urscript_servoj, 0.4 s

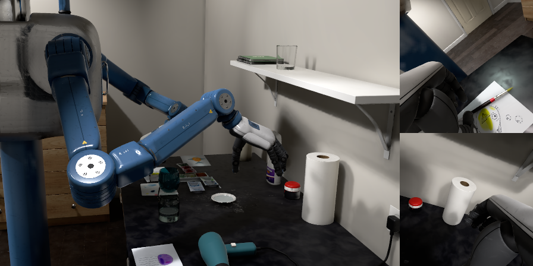R joints 8 55 -4 124 43 -73 48, 661 -395 217, 11 24 -96, 97 -22 6, 114, tips 21 -1 177, 30 134 178, 5 134 178, -18 134 173, -39 134 152. L joints 49 45 -79 119 92 -101 -108, 379 188 49, -2 1 -100, 100 -5 -2, 10, tips 24 -44 155, 25 -89 156, 9 -62 105, -14 -57 94, -30 -56 85. Torso joints 412. Camera 182 -1675 663, 21 95 -24, 98 -21 2
servoj([0.1382, 0.9544, -0.0766, 2.1581, 0.7536, -1.2819, 0.8419]) # right
rq_move(42) # right
set_thumb([0.021, -0.001, 0.177]) # right
set_index([0.030, 0.134, 0.178]) # right
set_middle([0.005, 0.134, 0.178]) # right
set_ring([-0.018, 0.134, 0.173]) # right
set_little([-0.039, 0.134, 0.152]) # right
servoj([0.8517, 0.7868, -1.3725, 2.0833, 1.6024, -1.7594, -1.8839]) # left
rq_move(236) # left
set_thumb([0.024, -0.044, 0.155]) # left
set_index([0.025, -0.089, 0.156]) # left
set_middle([0.009, -0.062, 0.105]) # left
set_ring([-0.014, -0.057, 0.094]) # left
set_little([-0.030, -0.056, 0.085]) # left
set_torso([0.412])

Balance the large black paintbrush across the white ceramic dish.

set_ring([-0.018, 0.135, 0.173]) # right
set_little([-0.040, 0.136, 0.151]) # right
servoj([0.8294, 0.8023, -1.3927, 2.0756, 1.5428, -1.7415, -1.9318]) # left
rq_move(237) # left
set_index([0.024, -0.089, 0.156]) # left
set_ring([-0.014, -0.057, 0.093]) # left
set_little([-0.029, -0.056, 0.084]) # left
